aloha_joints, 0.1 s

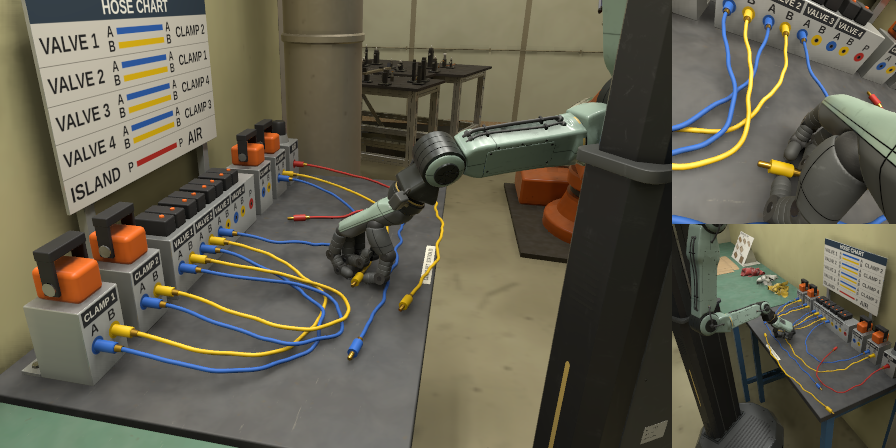R joints -80 -21 105 -22 -56 58, 179 326 -2, -15 11 -98, 84 54 -7, 11, tips 23 35 128, 24 78 130, 8 52 89, -13 48 80. Torso joints 830. Base. Camera -587 653 462, 86 -32 -39, -35 -94 0
[-1.388, -0.370, 1.836, -0.376, -0.979, 1.017, 0.10, 0.023, 0.035, 0.128, 0.024, 0.078, 0.130, 0.008, 0.052, 0.089, -0.013, 0.048, 0.080, 0.830, 0.000, 0.000, 0.000]

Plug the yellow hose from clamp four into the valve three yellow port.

[-1.387, -0.366, 1.815, -0.379, -0.963, 1.024, 0.10, 0.023, 0.035, 0.128, 0.024, 0.078, 0.130, 0.008, 0.053, 0.089, -0.013, 0.048, 0.080, 0.830, 0.000, 0.000, 0.000]
